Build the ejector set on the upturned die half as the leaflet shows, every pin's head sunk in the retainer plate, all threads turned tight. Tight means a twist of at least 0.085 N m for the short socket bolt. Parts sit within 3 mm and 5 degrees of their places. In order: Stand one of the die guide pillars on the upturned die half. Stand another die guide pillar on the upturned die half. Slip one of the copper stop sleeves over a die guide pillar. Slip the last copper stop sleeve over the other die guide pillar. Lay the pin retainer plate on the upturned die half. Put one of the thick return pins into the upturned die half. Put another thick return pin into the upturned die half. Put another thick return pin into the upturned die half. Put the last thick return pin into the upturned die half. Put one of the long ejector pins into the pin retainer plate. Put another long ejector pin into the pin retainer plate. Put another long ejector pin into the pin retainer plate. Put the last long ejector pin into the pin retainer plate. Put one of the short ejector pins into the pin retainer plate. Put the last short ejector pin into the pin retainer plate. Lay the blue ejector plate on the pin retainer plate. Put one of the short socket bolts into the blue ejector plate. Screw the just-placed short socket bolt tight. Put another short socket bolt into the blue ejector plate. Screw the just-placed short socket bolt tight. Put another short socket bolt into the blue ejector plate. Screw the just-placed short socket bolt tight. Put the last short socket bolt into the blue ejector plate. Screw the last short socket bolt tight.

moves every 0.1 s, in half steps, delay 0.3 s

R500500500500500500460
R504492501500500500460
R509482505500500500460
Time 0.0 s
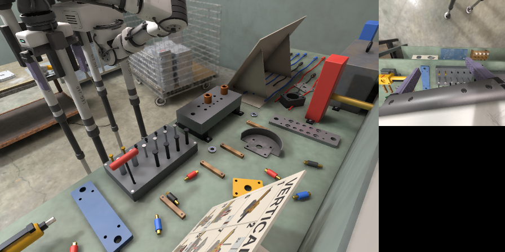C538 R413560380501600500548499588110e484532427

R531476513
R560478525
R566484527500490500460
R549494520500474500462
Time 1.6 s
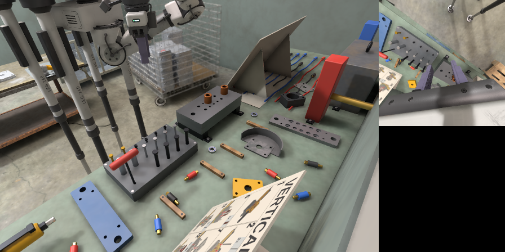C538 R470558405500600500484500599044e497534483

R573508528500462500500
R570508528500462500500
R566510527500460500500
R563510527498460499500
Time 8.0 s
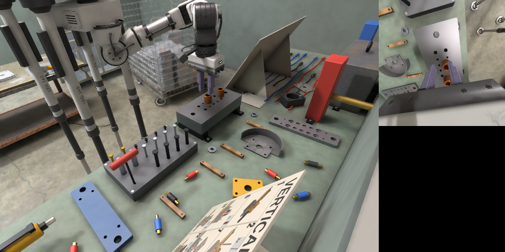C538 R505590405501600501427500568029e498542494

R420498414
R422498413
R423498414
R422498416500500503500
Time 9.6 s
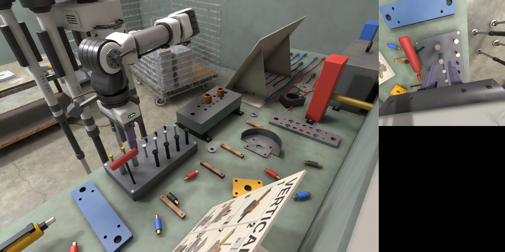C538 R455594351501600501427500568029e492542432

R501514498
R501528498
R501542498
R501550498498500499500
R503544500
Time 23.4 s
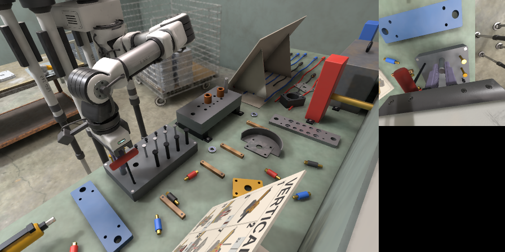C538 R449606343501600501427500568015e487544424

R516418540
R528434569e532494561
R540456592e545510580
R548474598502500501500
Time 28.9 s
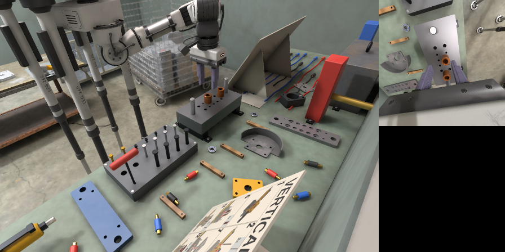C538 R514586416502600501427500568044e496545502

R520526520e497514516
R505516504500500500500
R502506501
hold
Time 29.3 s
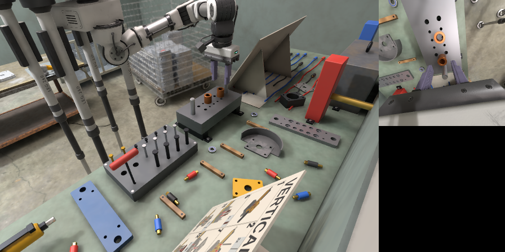C538 R524591426501600501427500568044e494547509

hold
R500510500
R500522500502500501500
R499536502
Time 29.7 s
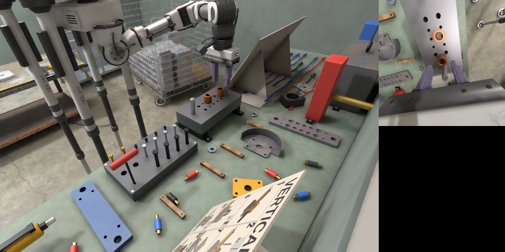C538 R524591426501600501427500568044e494548509

R497542500
R500538500499500502500
R500524500
R500512500
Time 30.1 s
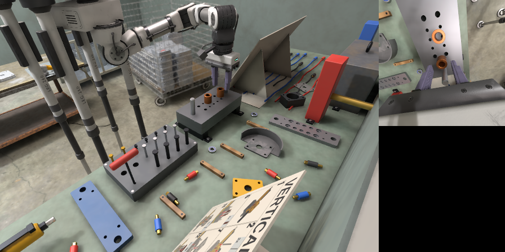C538 R523599426501600502427499568044e495551510

R500504500
hold
hold
R500500500500500500478
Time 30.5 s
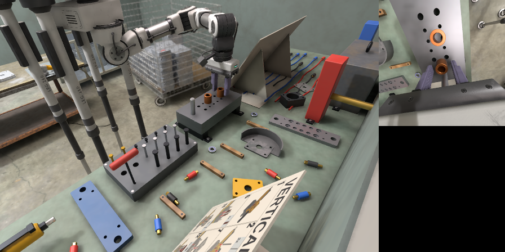C538 R524601426500600501427499568044e495553510

hold
hold
hold
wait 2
R500500500500500500495
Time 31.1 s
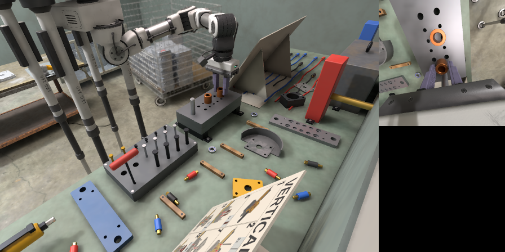C538 R524601426500600501427499568027e495553510

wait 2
R500488500
R500472500
R502444501
R503422505
R512406513
R522408524
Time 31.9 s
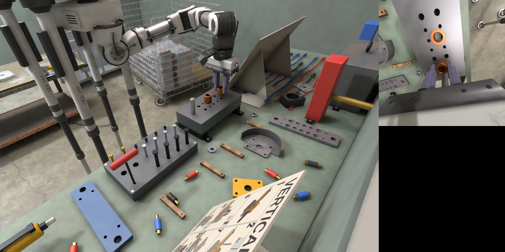C538 R524596426500600501427499568027e495550510

R536444538
R543486545
R534516534
R516524516
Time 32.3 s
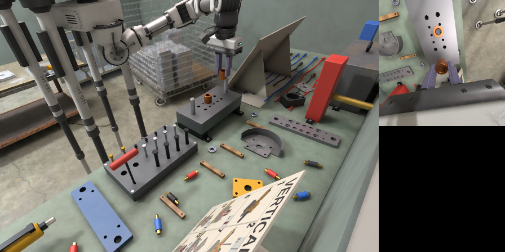C538 R527580429500600501427499568027e492543510

R503518503
hold
hold
hold
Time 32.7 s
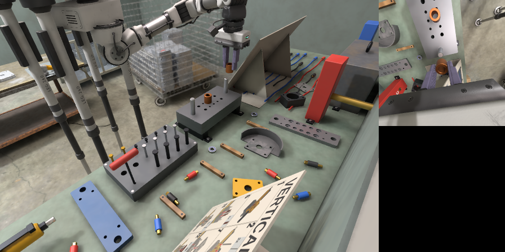C538 R532583435500600501427499568027e492545512

R494502495
R489506491
R486508488
R489508488
R492506491
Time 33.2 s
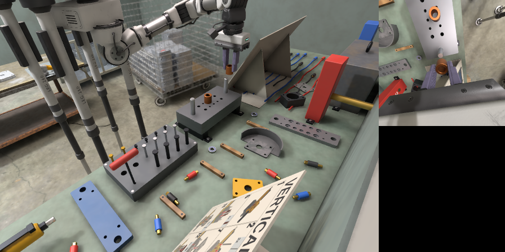C538 R532583434500600501427499568027e492545512

R495506493
R495506496
R498510499
R500514500
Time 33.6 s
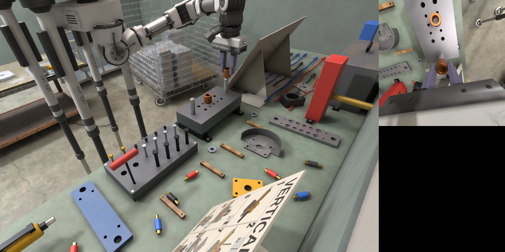C538 R530585433500600501427499568027e493546511

R500520500
R500534500
R499548502
R500556503
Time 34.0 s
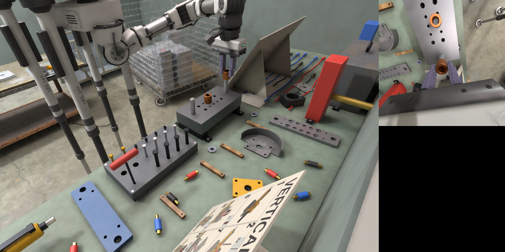C538 R529588432500600501427499568027e493547512

R500554500
R502538501
R500522500
hold
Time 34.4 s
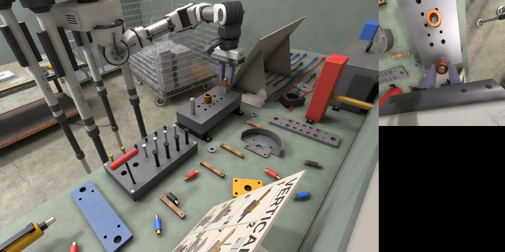C538 R529598432500600501427499568027e493552513

hold
hold
R500500500500500500513
hold
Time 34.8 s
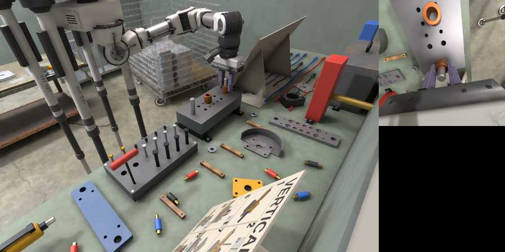C538 R529601432500600501427499568027e494554514

hold
hold
hold
hold
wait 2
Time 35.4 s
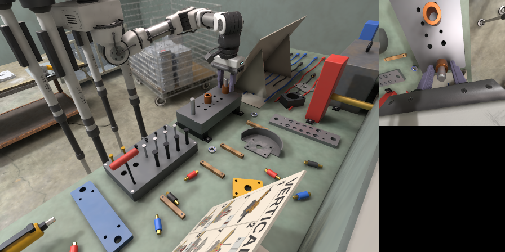C538 R529601432500600501427499568040e494554514

R500486500
R500468500
R498436499
R491420492500500500504
R462440465
R431478439
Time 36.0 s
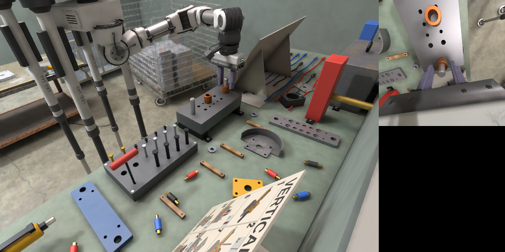C538 R529595432500600501427499568040e493551513

R419508426
R426518432
R449524455
R474526478
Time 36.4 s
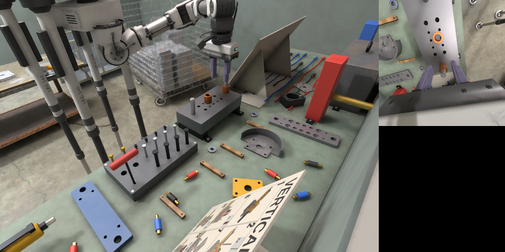C538 R516588420500600501427499568044e495545507

R492520494
hold
hold
hold
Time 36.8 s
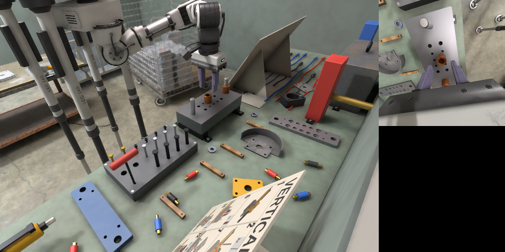C538 R511592416500600501427499568044e496546503

R500508500
R500520500
R500532500
R501538498
R498534499
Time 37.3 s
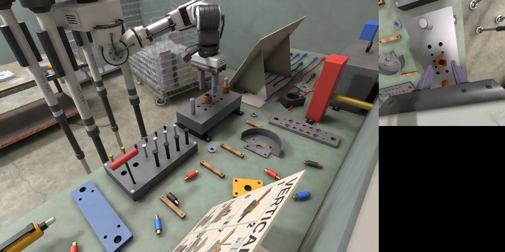C538 R511594416500600501427499568044e497547503

R500522500
R500510500
hold
hold
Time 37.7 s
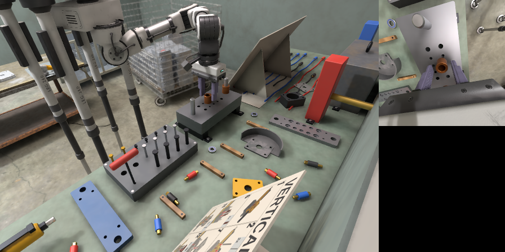C538 R511601416500600501427499568044e497550504

R500500500
R500500500500500500478
hold
hold
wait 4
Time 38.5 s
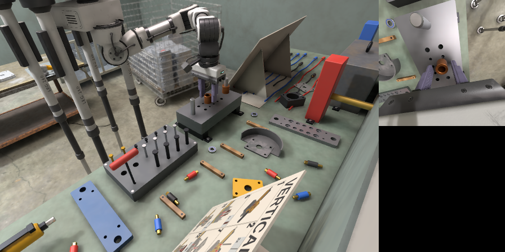C538 R511601416500600501427499568037e497550504

hold
R500490500500500500494
R498478499
R494458492
R486444483
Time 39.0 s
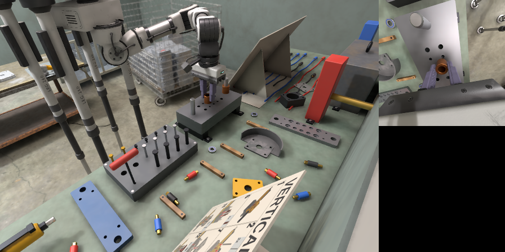C538 R511600416500600501427499568027e497550504

R474436465
R463438451
R458450444
R461464446
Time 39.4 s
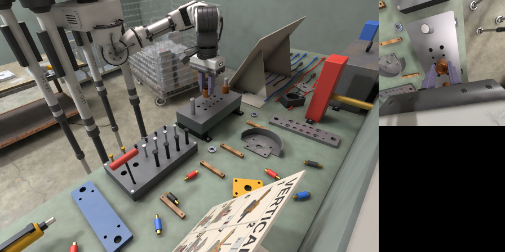C538 R509590412500600501427499568027e497545500

R473482461
R484496479
R494504492
hold
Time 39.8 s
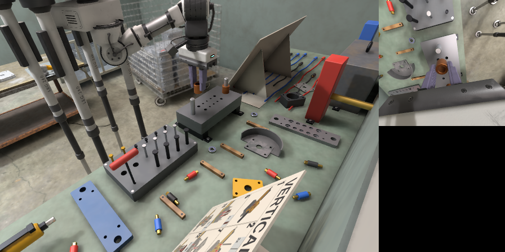C538 R501582401500600501427499568027e498539490

hold
hold
R495502496
R491504489
R488506487
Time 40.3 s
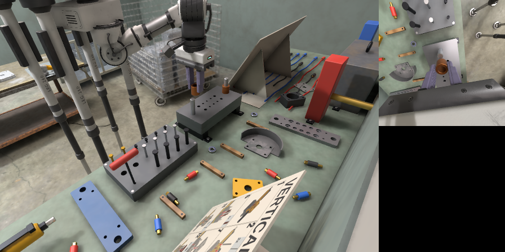C538 R500583401500600501427499568027e498539489

R489506488
R492504491
R495504493
R497506497
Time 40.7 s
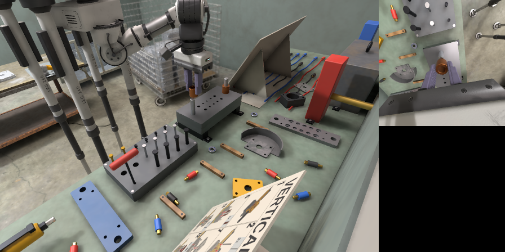C538 R498584398500600501427499568027e499539487

R498510499
R500514500
R500520500
R500534500
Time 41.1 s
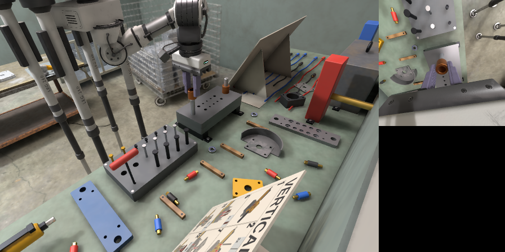C538 R498586397500600501427499568027e499539486

R500548500
R502556501
R502554501
R500540500
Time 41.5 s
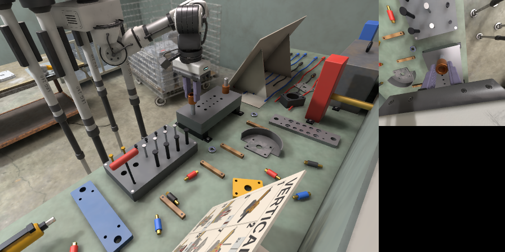C538 R497594397500600501427499568027e500543486

R500522500
R500508500
hold
hold
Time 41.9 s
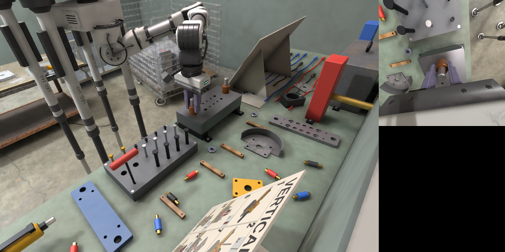C538 R498601397500600501427499568027e501546487

R500500500500500500513
hold
hold
hold
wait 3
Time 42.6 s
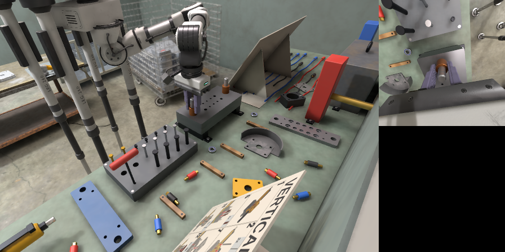C538 R498601398500600501427500568037e501546487

hold
R500496500
R500486500e500486500
R500468500e500470500
R500452500e499456502
R500448500e499456502
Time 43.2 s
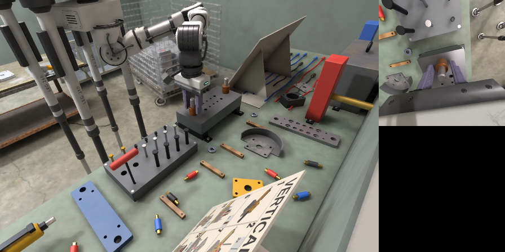C538 R498600398500600501427500568040e501546487

R502454501e500458500
R500458500e500458500
R500462500e500458500
R500462500e500460500
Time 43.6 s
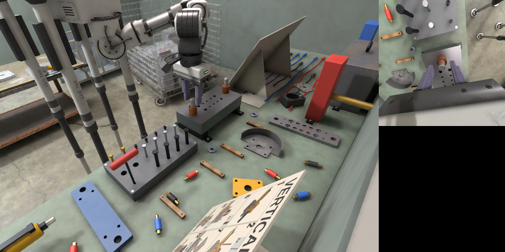C538 R498590398500600501427500568040e501537487

R500460500e500460500
R500462500e500462500
R500474500e502468501
R500490500
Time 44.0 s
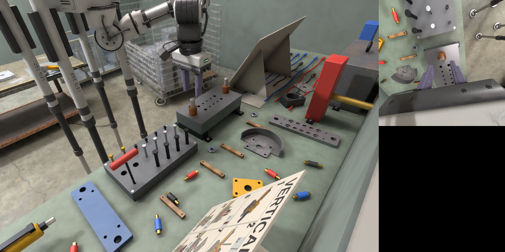C538 R498582398500600501427500568040e501528487

hold
hold
hold
hold
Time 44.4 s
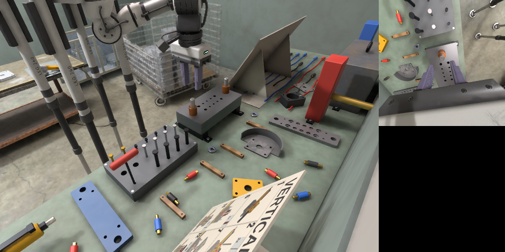C538 R498579398500600501427500568040e501524487

R507486501500500500534
R516476503500498500500
R542476506500496500500
R560482509500492500500
R556490508500480500500
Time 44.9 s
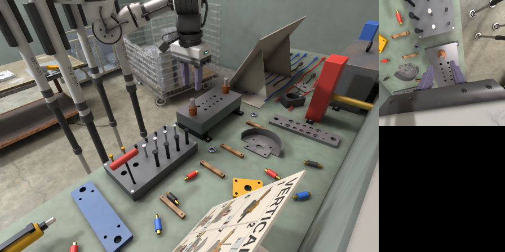C538 R499576398500600501427500568047e501524487

R533496504500468500500
R519500503500460500500
R520502504500460500500
R535504506501460498500
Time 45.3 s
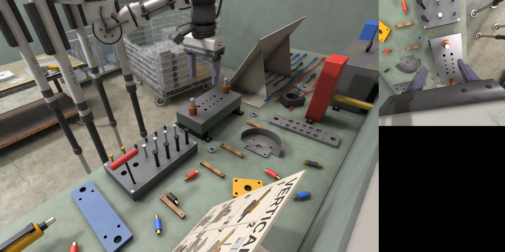C538 R509574399500600501418499558074e500523488

R549504507500460497500
R559504508498460499500
R560504509500460500500
R560504509500460500500
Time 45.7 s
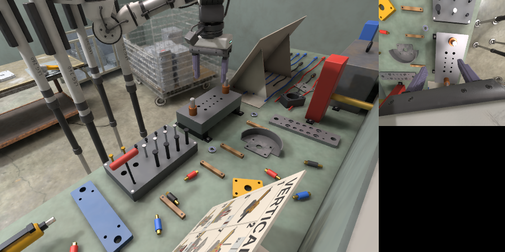C538 R516575400501600501405500532074e500521488

R559504508500460500500
R556504508498460499500
R550504509498460499500
R545504506501460498500
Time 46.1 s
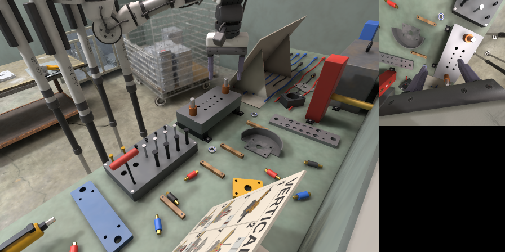C538 R528575403500600501400500504074e500522488

R540502505501460498500
R537504505500460500500
R536504507498460499500
R535506506500462500500
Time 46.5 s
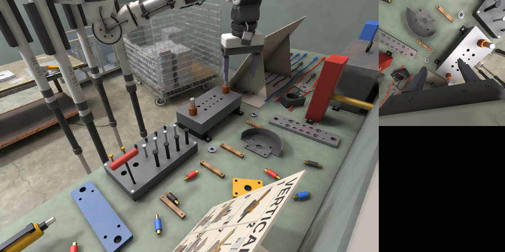C538 R536576404500600501402501479074e501522485

R533506504500462500500
R531506503500460500500
R530506505498460499500
R530506505501460498500
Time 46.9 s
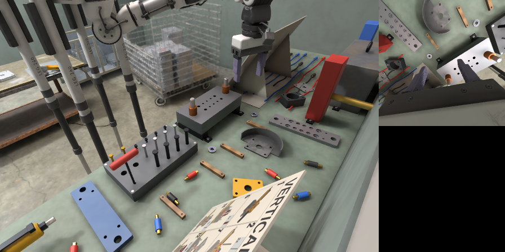C538 R544577405500600501412501453074e501522483

R533510504501462498500
R552518507500472500500
R573534512498482499500
R581554513
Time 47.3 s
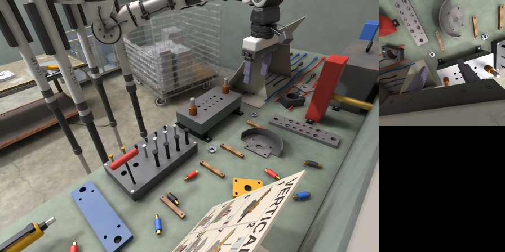C538 R551579406500600502431502428074e501523481

R569568511
R543560505500500500500
R520544501
R506522500
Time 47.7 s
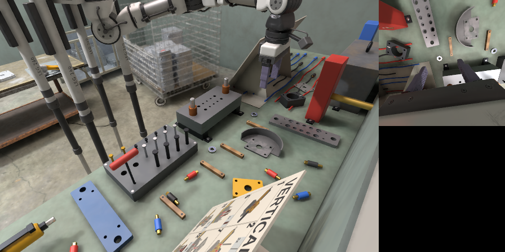C538 R564587408500600501437501422074e504530474

hold
R499500502
hold
R500500500
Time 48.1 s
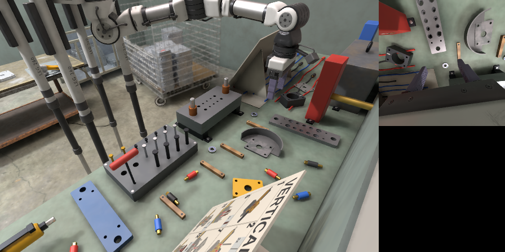C538 R568594409500600501437501422074e505533473

Re497480495
Re493460489
Re490448484
R498500499e488450480
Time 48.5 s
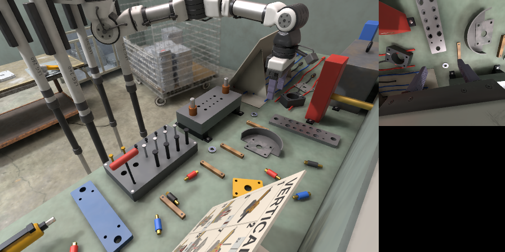C538 R568594409500600501437501422074e504532473

Re488454477
Re487456476
Re485456471
R500500500e483460470
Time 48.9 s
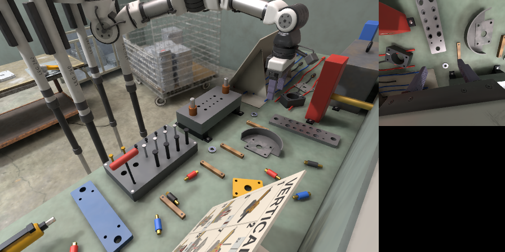C538 R568594409500600501437501422074e502522469

Re485466469
Re486472470
hold
hold
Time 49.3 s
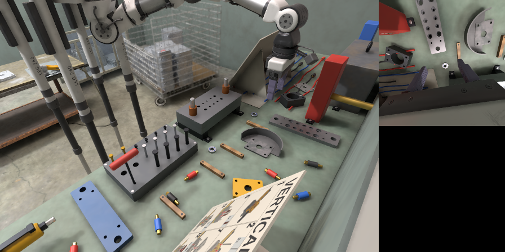C538 R568594409501600501437501422074e499514463

hold
B502500500
B512498500
B527495500
